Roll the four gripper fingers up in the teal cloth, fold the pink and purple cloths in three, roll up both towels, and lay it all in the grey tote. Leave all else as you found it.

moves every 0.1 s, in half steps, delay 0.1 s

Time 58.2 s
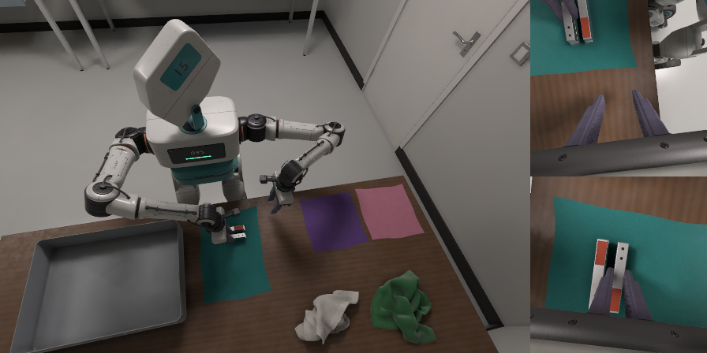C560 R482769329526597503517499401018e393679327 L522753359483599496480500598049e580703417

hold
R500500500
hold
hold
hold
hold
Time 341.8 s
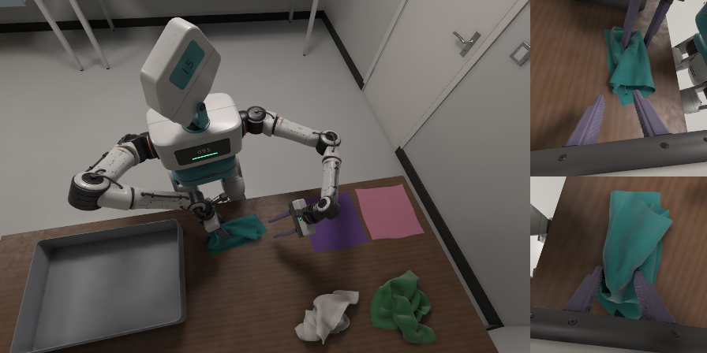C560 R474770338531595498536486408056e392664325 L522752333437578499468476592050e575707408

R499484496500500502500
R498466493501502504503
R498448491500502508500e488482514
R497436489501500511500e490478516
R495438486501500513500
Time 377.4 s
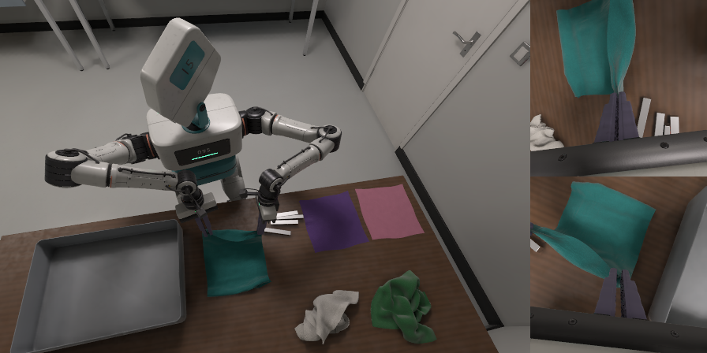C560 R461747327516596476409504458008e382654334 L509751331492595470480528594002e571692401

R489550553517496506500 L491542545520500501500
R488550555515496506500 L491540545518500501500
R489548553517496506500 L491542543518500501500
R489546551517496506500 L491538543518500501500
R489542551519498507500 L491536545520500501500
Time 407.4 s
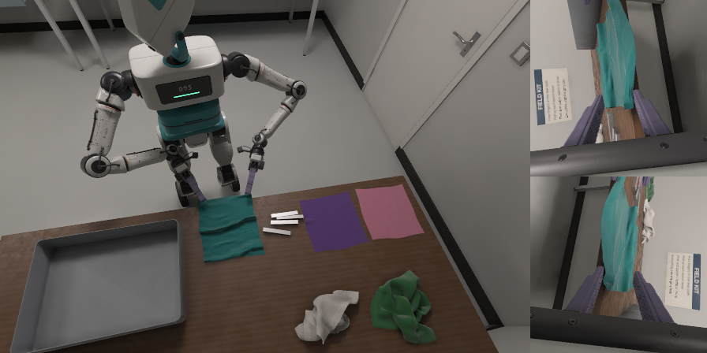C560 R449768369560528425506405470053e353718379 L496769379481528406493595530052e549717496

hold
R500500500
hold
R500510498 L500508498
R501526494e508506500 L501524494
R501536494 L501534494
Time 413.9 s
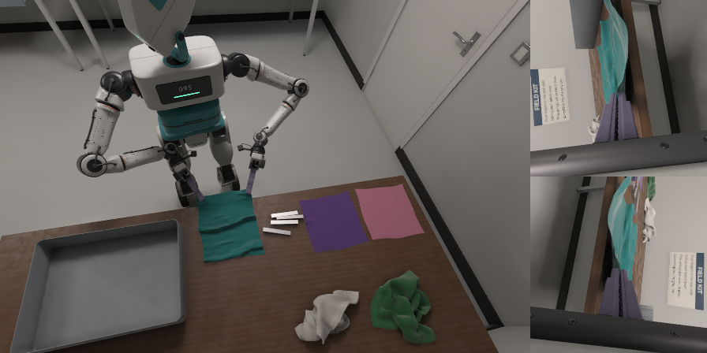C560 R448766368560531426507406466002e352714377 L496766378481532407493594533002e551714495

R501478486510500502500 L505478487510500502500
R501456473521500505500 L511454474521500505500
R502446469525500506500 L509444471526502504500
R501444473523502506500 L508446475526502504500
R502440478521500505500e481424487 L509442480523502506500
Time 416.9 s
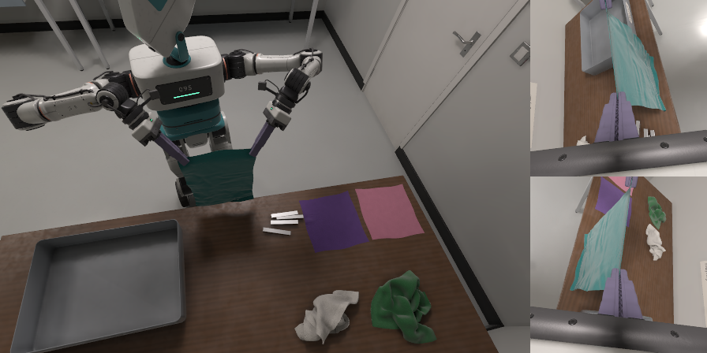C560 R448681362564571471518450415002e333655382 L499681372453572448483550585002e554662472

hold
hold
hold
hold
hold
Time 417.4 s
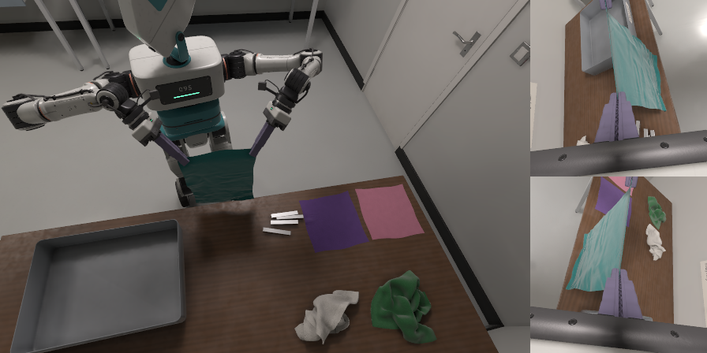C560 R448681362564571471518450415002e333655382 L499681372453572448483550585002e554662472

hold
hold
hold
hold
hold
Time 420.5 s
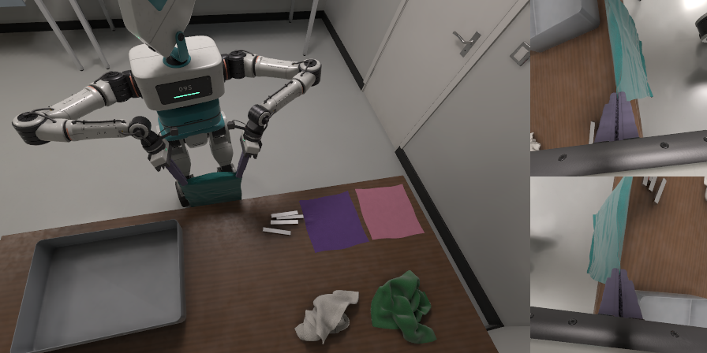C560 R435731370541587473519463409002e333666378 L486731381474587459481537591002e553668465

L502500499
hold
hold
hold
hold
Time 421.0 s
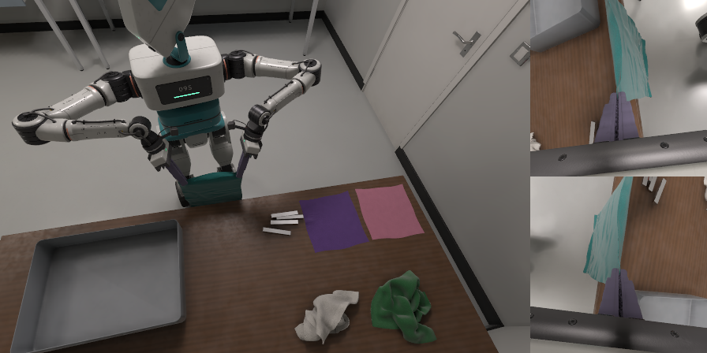C560 R435731370541587473519463409002e333666378 L487731380474587459481537591002e553668465

hold
hold
B502500500
B508500500
R500500498 B520500500
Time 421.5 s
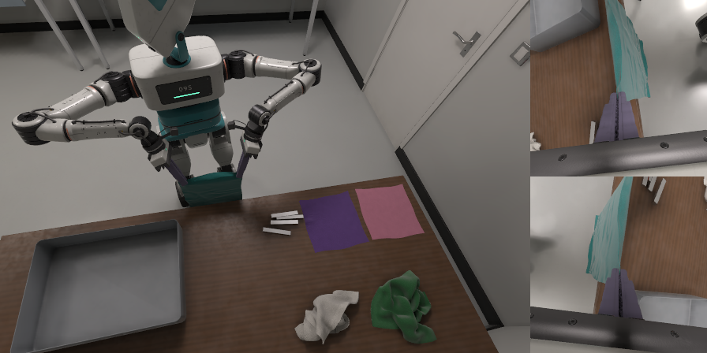C560 R435730369541587473519462409002e334666377 L487730379474587458481538591002e554668464

B534500500
B545500499
B553500499
B559500499
B562500499
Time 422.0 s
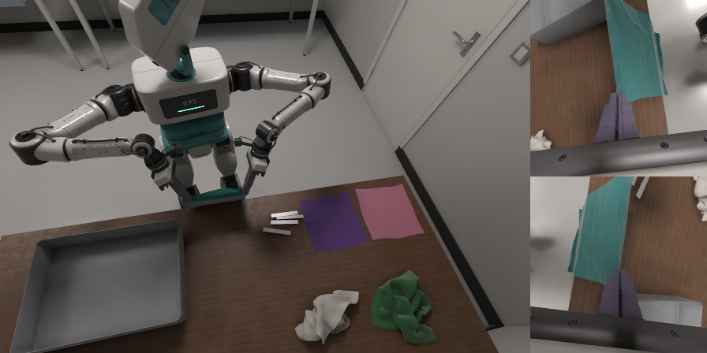C560 R444730345541587472519462409002e342666354 L496730356474587459482538591002e563668440

B561500499
B557500500
L500498502 B550500500
B540500499
B528500499
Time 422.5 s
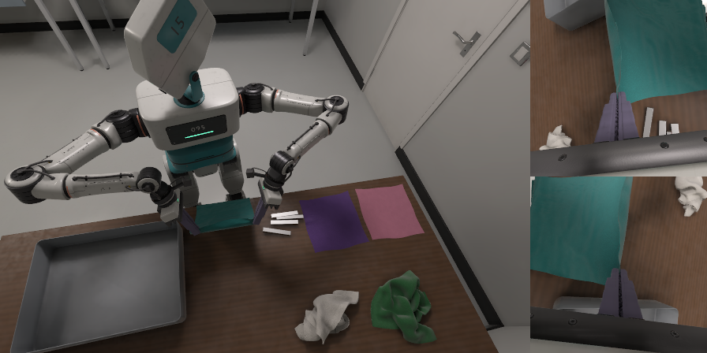C560 R455731317541587473519463409002e353666326 L506731327473587459482537591002e573668412

B516500500
hold
hold
hold
hold
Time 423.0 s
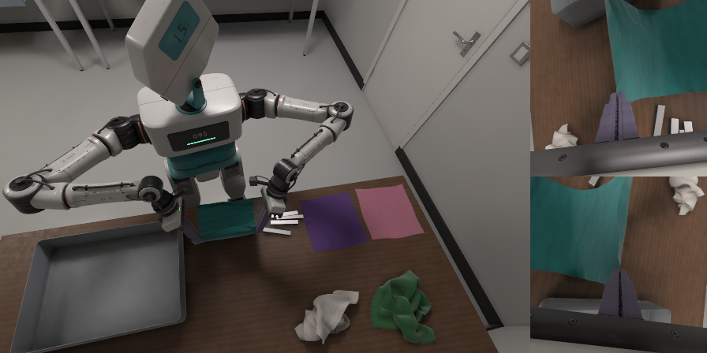C560 R456730314541587472519463409002e354666323 L507730324473587459482537591002e575668409

hold
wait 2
R500500500 L500500500
hold
R502512492501500502500 L502512492502500499500
R505536472506502508500 L506536475508498494500
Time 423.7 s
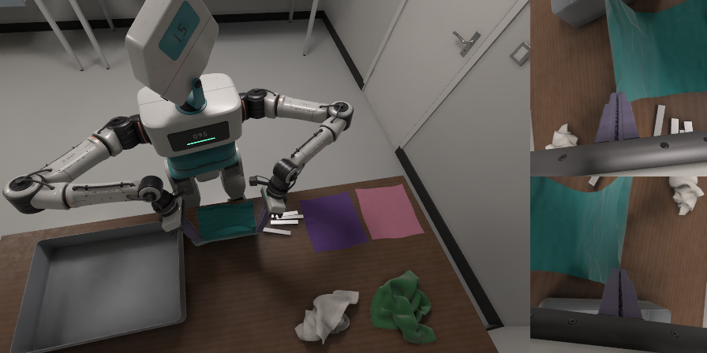C560 R456731313540587473519463409002e355666322 L508731324474587459482537591002e575669408

R506556458509504513500 L508556459513496491500
R505560454509504515500 L509560455515494491500
R505558456507502512500 L511558457512494493500
R507556456507502512500 L511556457510496492500
R507556454508504510500 L511556457510498494500e471512451
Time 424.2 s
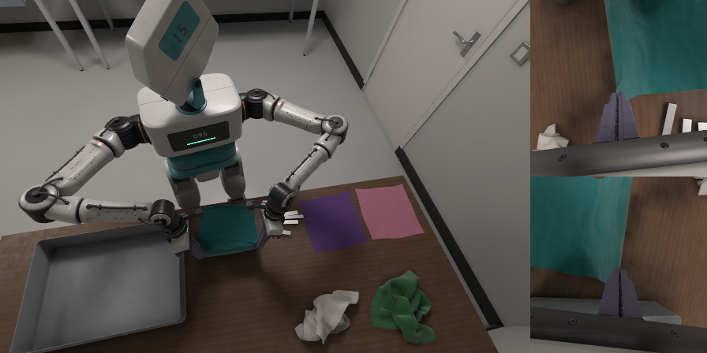C560 R458747301529593479520473406002e365672317 L510747312482593469481527594002e567672392

R507556454506502510500 L511556455510498494500
R507556456506502508500e536516488 L511554455508498494500
R507556454506502508500 L511554455507498496500
R507552456505502505500 L511552457507498498500
R506548460505500503500 L510548461507498498500
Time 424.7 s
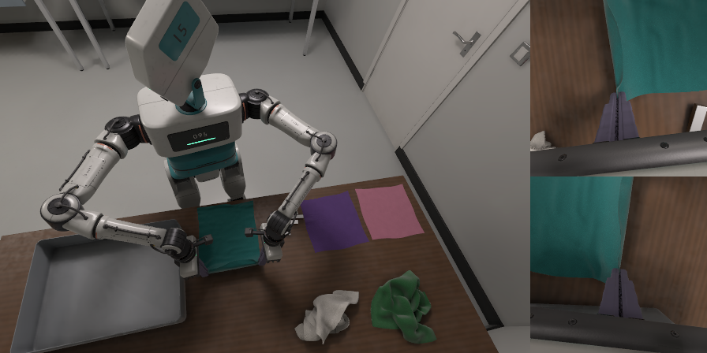C560 R461762289522596485520481404002e375678314 L513762300485596478480519596002e558679379

R506542467505500503500 L508542467505498497500
R505536470503502503500 L507536471504500499500
R504532474503502503500 L508532475504500499500
R503528478504500501500 L507528479
R501520486 L504520484502500500500
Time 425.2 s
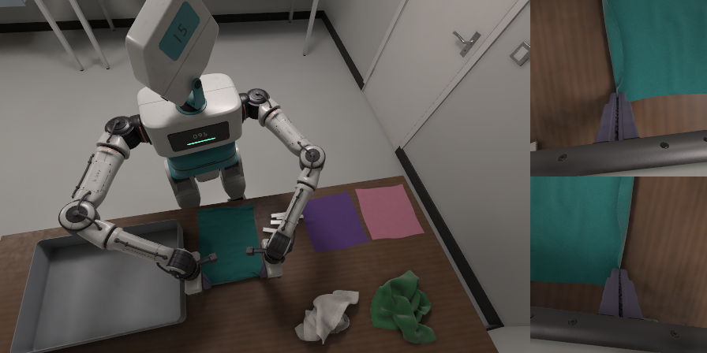C560 R462772281520598490520486403002e382684313 L514772292486597482480515597002e550687372

R500510494
L502504500
hold
hold
hold
hold
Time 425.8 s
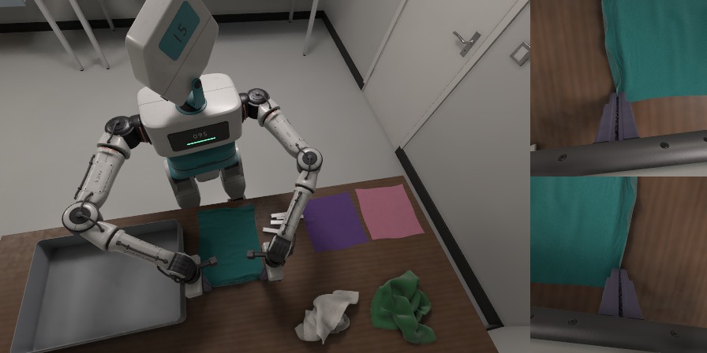C560 R463773281520597490520486403002e382685313 L514773291485597483480514597002e549688371

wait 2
R499502498500500500506 L500502500500500498506
hold
R498502500500500502508 L500502500500500500508
hold
R502500500502500500504 L500500500502500500504
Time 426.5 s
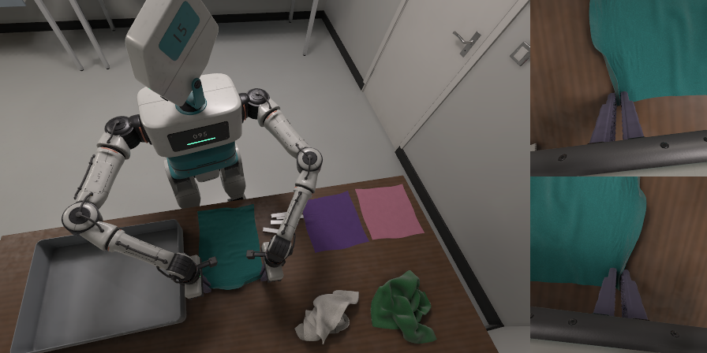C560 R462773280520598490520486403009e382685313 L515773291486597483480514597009e549688371

hold
R500498500500500500504 L498498500500500500504
R500490502 L498490500
R500480502 L500480500e503480503
R501466502 L500466502
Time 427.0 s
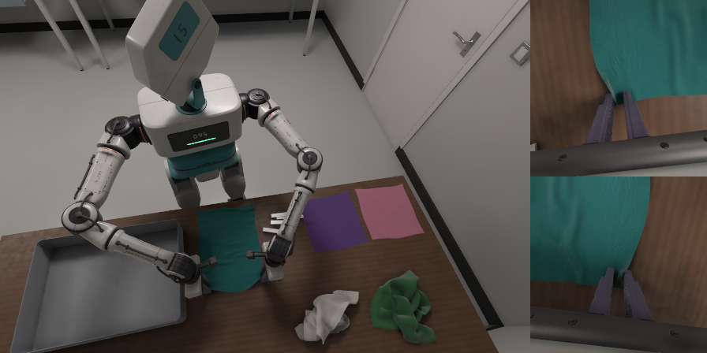C560 R462771281519598490520486403017e382684313 L515771292486598483480514597017e549686371

R501462504 L499462504
R499476504 L499476504
R500490500500500500503 L500492500500500500503
hold
L500500500
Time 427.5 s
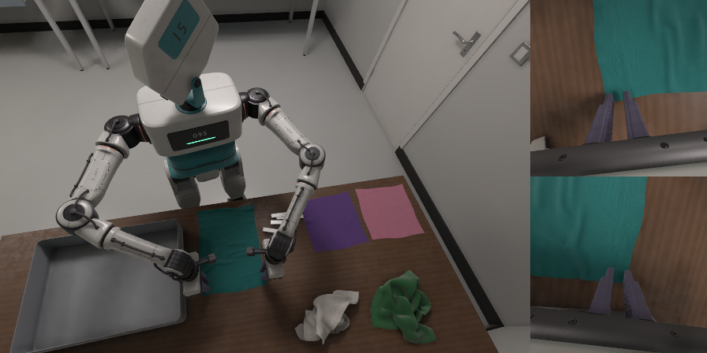C560 R462765281520598490520486403017e381681313 L514766292486598483480514597017e550683372

hold
hold
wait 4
R500502502 L498500501
hold
L500500500
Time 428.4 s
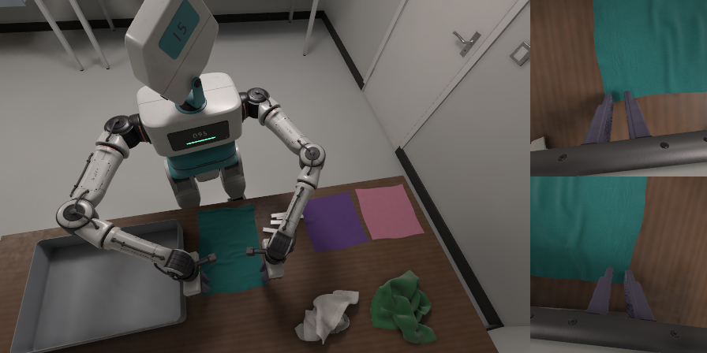C560 R462766281520598490520486403020e381681313 L514766292486598483480514597020e550683372

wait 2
R492468515499500498503 L505478520502500499508
R486438530497500497506 L511454540503498495516
R484426537495500497500e458458510 L514446551503498495500
R482432539495498497510e460460513 L515454553503500495525e531462533
R482442539495498497500e457470514 L519464556505500495500
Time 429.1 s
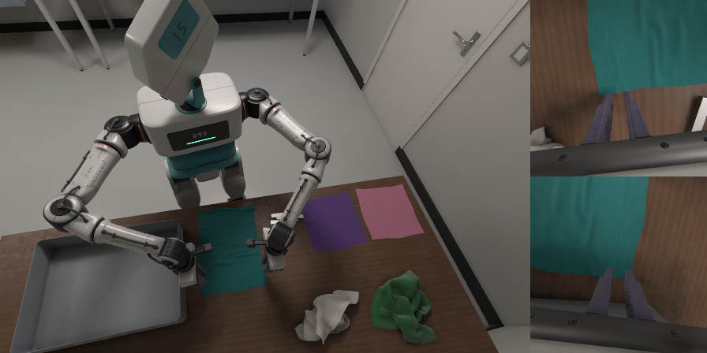C560 R459753288522597487520482404026e371673315 L517757301489598485479513597029e557675378

R481448541495500497500e459474514 L518472558507500496515
R479452544497500495500e459478516 L520484561507500496500
R478456546497498495504e458480518 L521492563507502496508
R478460548495498495500 L522494567507502496500
R475462549495498495500 L524494570507502496509
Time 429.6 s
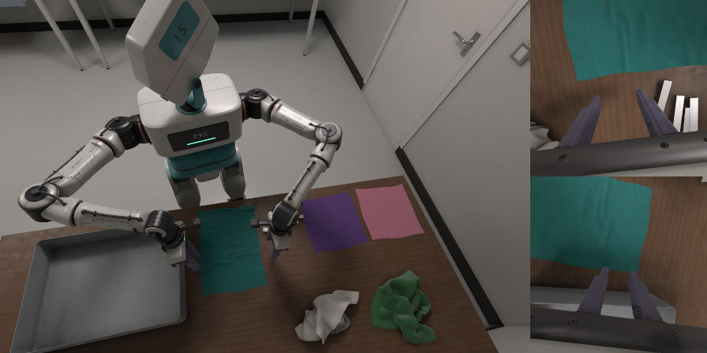C560 R454739300527595482520476405034e360668320 L522751317494599490481509598062e565670389

R473464551495498495500 L525494572507504498500
R472466553495498495504 L528496577509506496510
R474470555495498495500 L529496580509506496500e526490554
R471474559495498495500 L531496580507504496509
R468478560496498493500 L533498583507506496500
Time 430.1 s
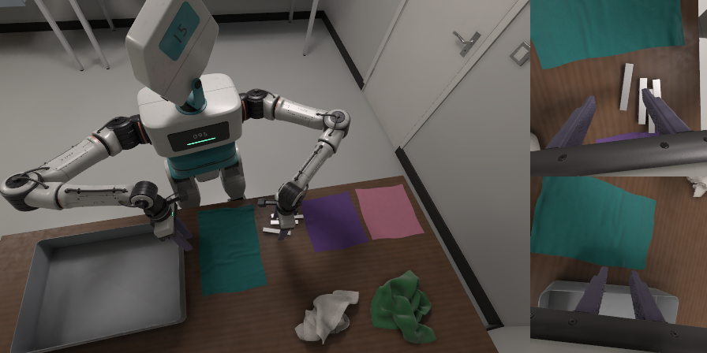C560 R446730314533592477520469407038e348666327 L530750338497600496485504599090e573669405

R471484557496498493500 L531500580507506496500
R482492537 L518500550505504497500
hold
L502502500
hold
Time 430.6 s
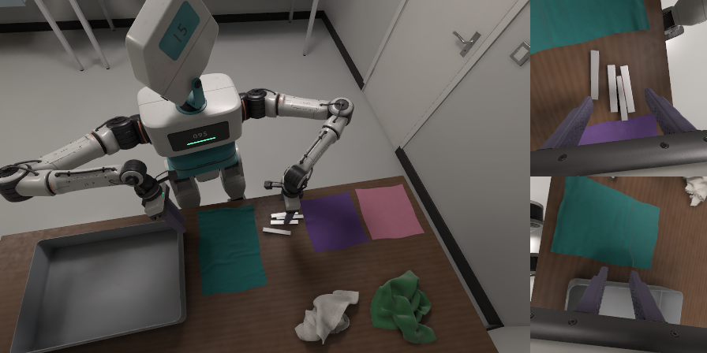C560 R441727324537589474519466408038e342667331 L535749352500600499488501599090e577670414

R500500500500500500500 L499504498502502500479
L489522477502510500500
L480542456500518498460
L479550451500520498466
L482548456498518500467
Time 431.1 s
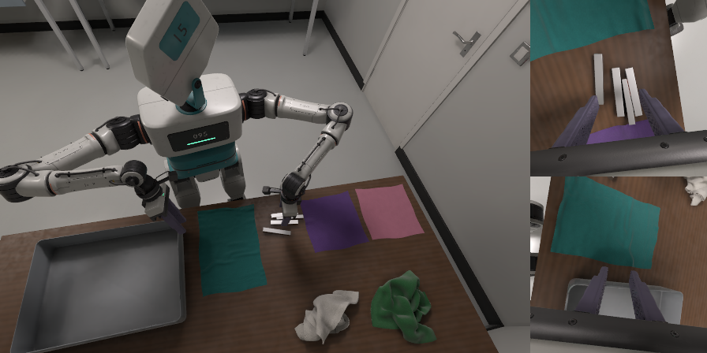C560 R441727324537589475519466408038e342667331 L532756346500600501498499600050e574672404

L486546467498514501500e483510461
Re500492502 L488544474498510501500e487512470
L492544482498508500500
L495546488
L498538493500502500500
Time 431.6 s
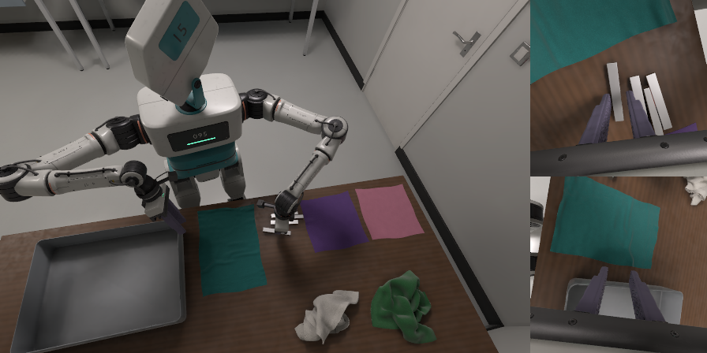C560 R441727324537589474519466408038e342666331 L529769338500600500508500600028e570677395

L497528495
L499514498
L500504500
hold
L500500500498500500472
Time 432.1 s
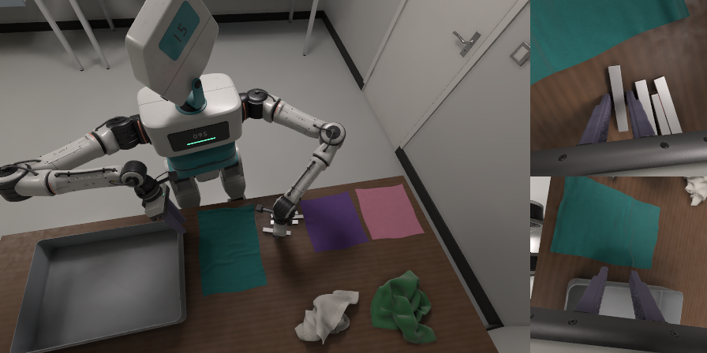C560 R441727324537589475519466408038e342666331 L529774337500600500509500600028e569679394

hold
hold
hold
hold
hold
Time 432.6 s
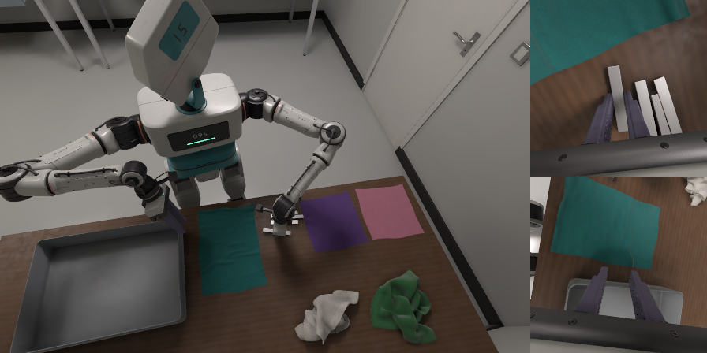C560 R441727324537589475519466408038e342666331 L529774337500600500509500600018e570679394

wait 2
L506498500500498500500
L514496501500494500500
L520496501500492500500
L524498502500492500500
L532500506500492500500
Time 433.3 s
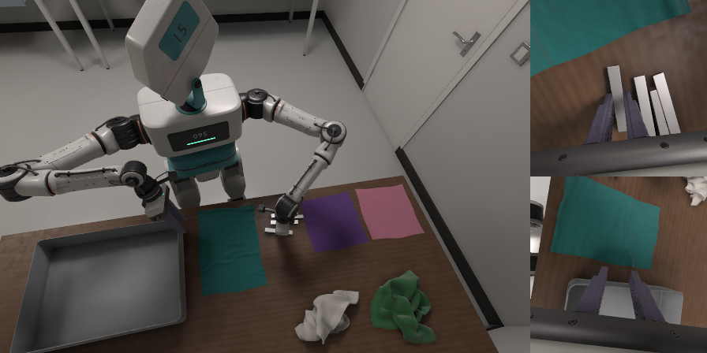C560 R441727324537589475519466408038e342666331 L532773338500600500505500600018e571679397

L539502508500492500500
L539502508500492500500
L533502506500492500510
L520500503500494500508
hold
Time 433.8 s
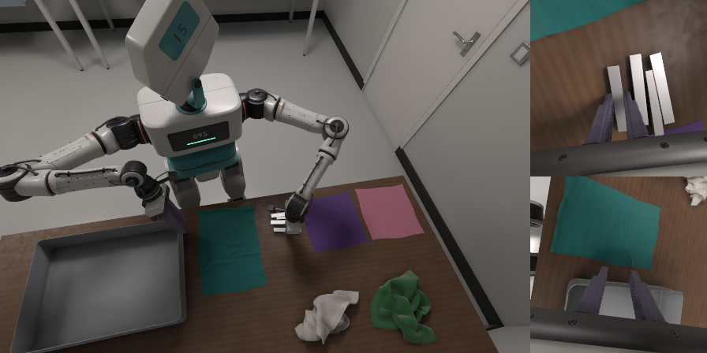C560 R441727324537589475519466408038e342666331 L541774339500600499497501600018e574679402

hold
hold
hold
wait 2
L500486500e497486495
L500472500e500478502
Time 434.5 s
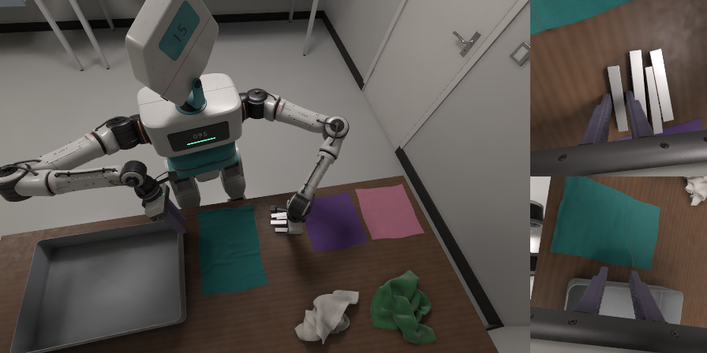C560 R441727324537589475519466408038e342666331 L542773339500600500497500600026e574678402

L500470500e500486502
L499478504502500500528
R500500500 L498484508500498500500
L498488516500496500540
L496492524500494500540
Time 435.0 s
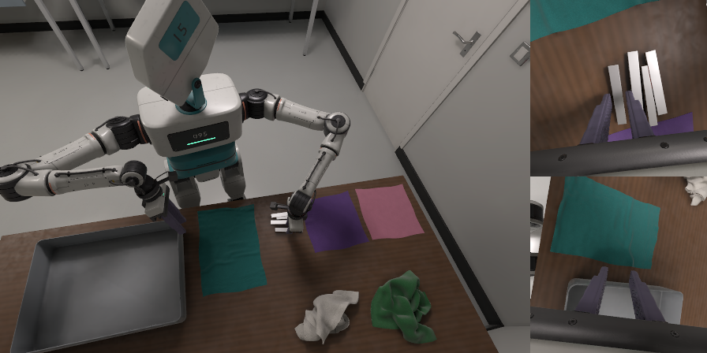C560 R441727324537589475519466408038e342666331 L541767341500600500496500600026e574675405

L495496528500492500540
L498500526502494500540
L497504520502496500540
L496506516500498500522
L499508514500498500500
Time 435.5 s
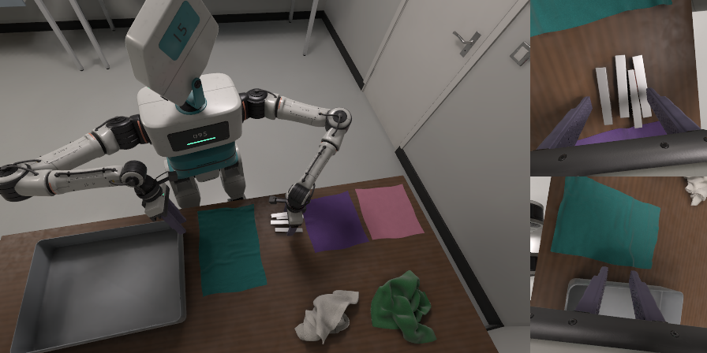C560 R441727324537589475519466408038e342666331 L540766347500600500490500600108e576676409

L499506510
hold
hold
hold
L502518500
L504534501
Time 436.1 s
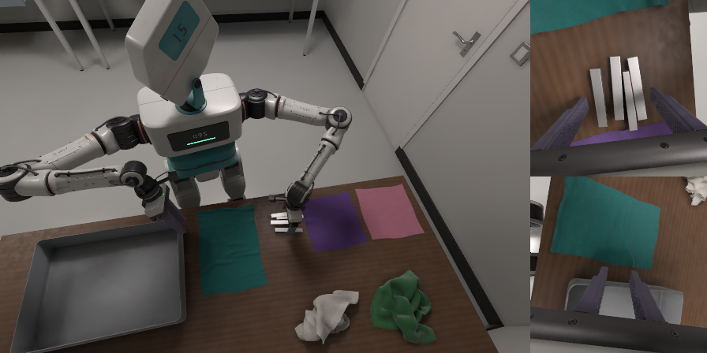C560 R441727324537589475519466408038e342666331 L540768348500600500490500599108e576677410

L503532503
L502520500500500500486
L500510502
hold
hold
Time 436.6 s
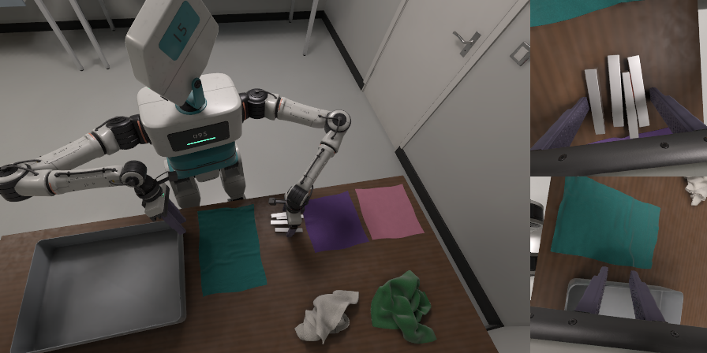C560 R441727324537589475519466408038e342666331 L541774349500600500490500599108e576679409

hold
L500500502500500500486
hold
hold
hold
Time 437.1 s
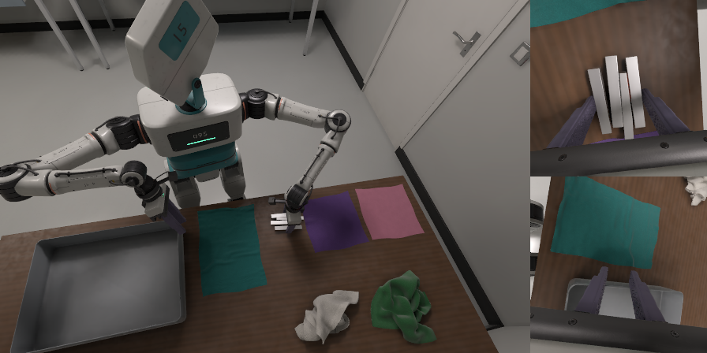C560 R441727324537589475519466408038e342666331 L541774349500600500490500599080e576679409

L500500500500500500460
L500500500500500500460
L500500500500500500460
L500500500500500500460
L500500500500500500460
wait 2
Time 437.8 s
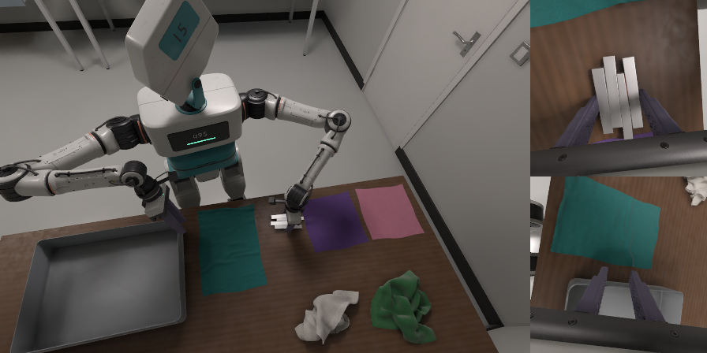C560 R441727324537589475519466408038e342666331 L541774349500600500490500599069e576679409

hold
hold
hold
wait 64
L498486500
L496474499
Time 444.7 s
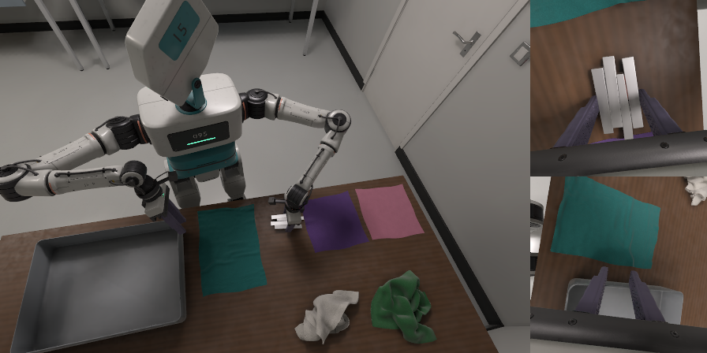C560 R441727324537589475519466408038e342666331 L540773349500600500490500599069e576679409

L492470498
L486476499
L468482494e493486480
L448486487500498500500e485486461
L420488480500496500500e477490443
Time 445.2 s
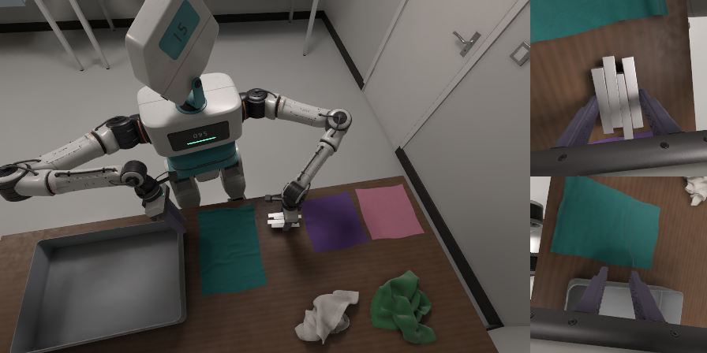C560 R441727324537589475519466408038e342666331 L533767348500600500489500599069e575675405

L403490477500494500500e467496428
L394492477500494500500e458494421
L392494477e448496419
L395496476500496502500e441498421
L396500478500496502500
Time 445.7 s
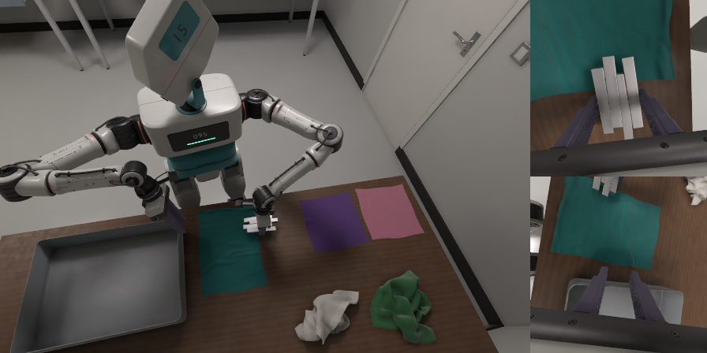C560 R441727324537589475519466408038e342666331 L505766341501600500484500599069e562674384

L396504478500496502500
L400506479
L418508483498498500500
L439510487
L465510491500498502500
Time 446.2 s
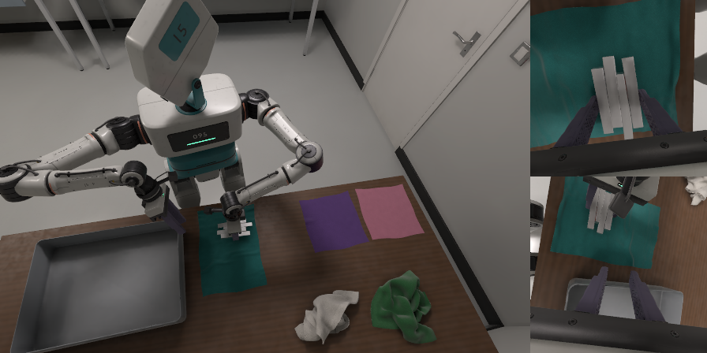C560 R441727324537589475519466408038e342666331 L481768336501600500482500598069e545678368

L483510496
L492512498
L494512499e489502493
L494514499e495500497
L496516499
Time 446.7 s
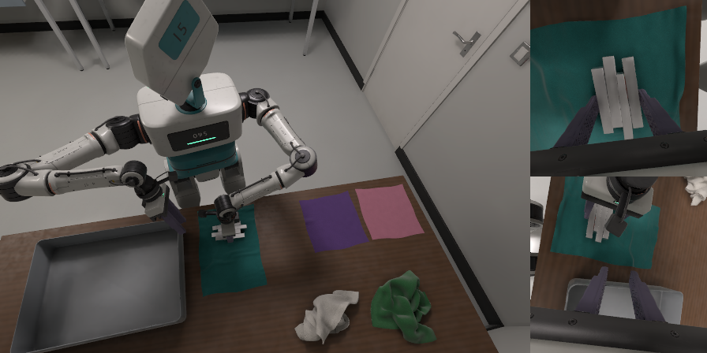C560 R441727324537589475519466408038e342665331 L478772335500600500481500598069e542680366

hold
L500500500
hold
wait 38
L500498500500500500510
L500498500500500500509
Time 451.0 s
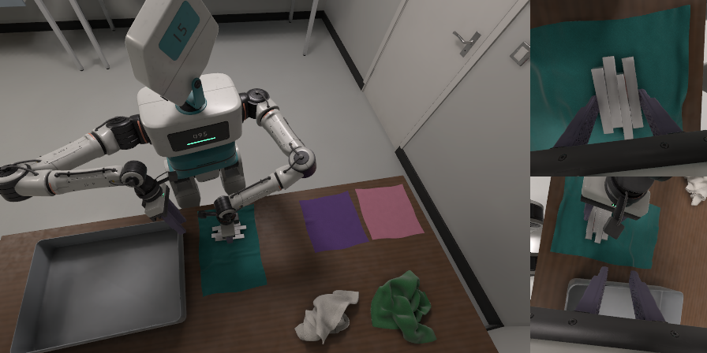C560 R441727324537589475519466408038e342666331 L478774335500600500481500598069e542681366

hold
hold
L500498500
L500490500
L500478500
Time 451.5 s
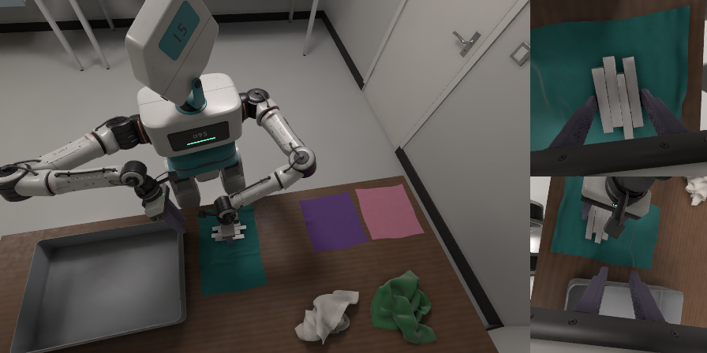C560 R441727324537589475519466408038e342666331 L478772335500600500481500598078e542680366

L500468502
L502460500
L506458500498500500500
L511462499496500501494
L519462497491502504500
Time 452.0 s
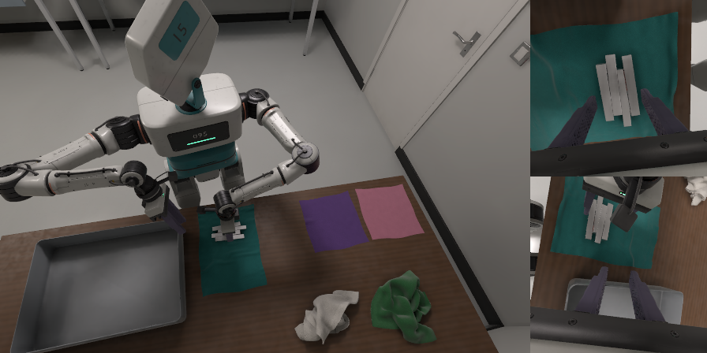C560 R441727324537589475519466408038e342666331 L479762335500600498481502598078e545675368

L531460493488502505490
L539458491484500506500e549472543
L548458491480500507490
L556458489477502509500
L563456489475502508496
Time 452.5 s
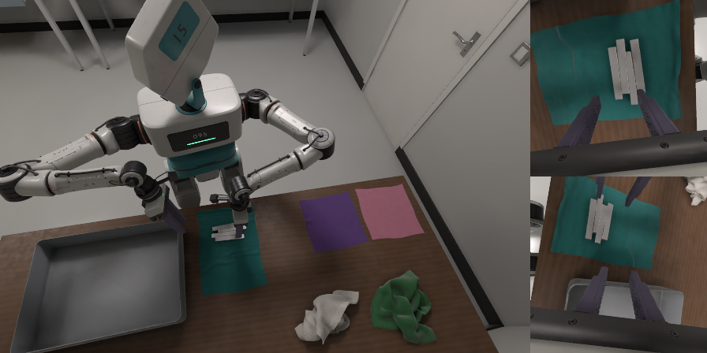C560 R441727324537589475519466408038e342666331 L491751333493598481482517597064e560669382

L569454487471500509500
L567456488471502509500
L541472494482502506500
L513490497
hold
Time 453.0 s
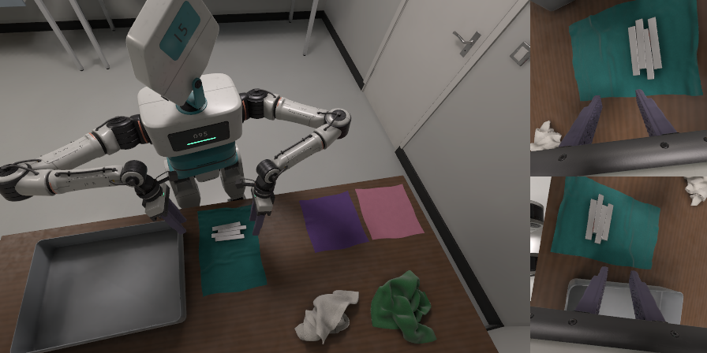C560 R441727324537589475519466408038e342666331 L504742331486592463481535592060e572670401

hold
B499500500
B493500500
B481500500
B468500500
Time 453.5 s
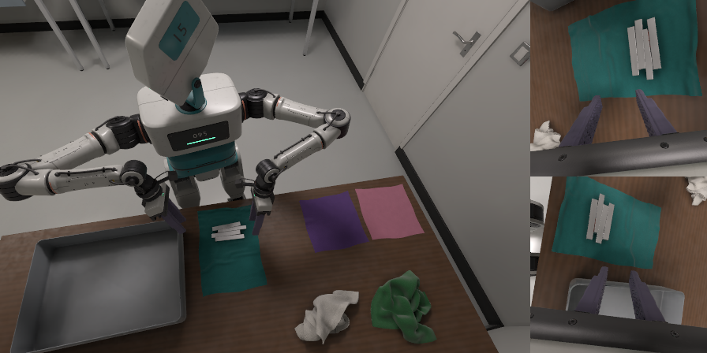C560 R440727327537590475519466408038e341666334 L503742334487592463481534592060e571670404

B456500500
B447500500
B442500500
B439500500
B439500501
